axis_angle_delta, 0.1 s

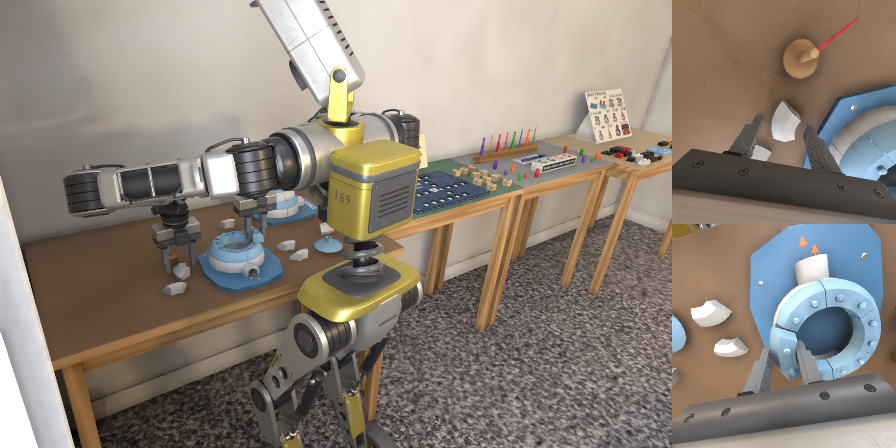R 337 20 76, 0 0 -100, 15 99 0, 32. L 382 232 33, 0 0 -100, -13 -99 0, 57. Base. Camera -666 698 701, 64 -63 -44, -69 -73 5

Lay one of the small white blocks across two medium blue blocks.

right position: 0.0 0.2 -1.1; rotation: 0.79 -0.45 -0.42 0.2; gripper: 2.7
left position: 0.0 0.0 -1.4; rotation: -0.06 -0.91 0.42 0.1
